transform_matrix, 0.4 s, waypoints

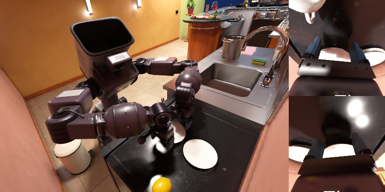R 773 -144 37, 0 5 -100, -100 0 0, 80. L 773 3 39, 1 -6 -100, 100 0 1, 80. Camera 1024 -446 570, -61 54 -58, 71 70 -9
right matrix: -0.003 -1.000 0.000 0.773 -0.999 0.003 0.046 -0.144 -0.046 0.000 -0.999 0.037; gripper: 0.080
left matrix: 0.001 1.000 0.005 0.773 0.998 -0.001 -0.057 0.003 -0.057 0.005 -0.998 0.039; gripper: 0.080

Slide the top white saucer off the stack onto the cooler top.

right matrix: -0.001 -1.000 -0.006 0.722 -0.998 0.001 0.059 -0.139 -0.059 0.006 -0.998 0.022
left matrix: 0.002 1.000 0.007 0.722 0.997 -0.001 -0.073 -0.002 -0.073 0.008 -0.997 0.023
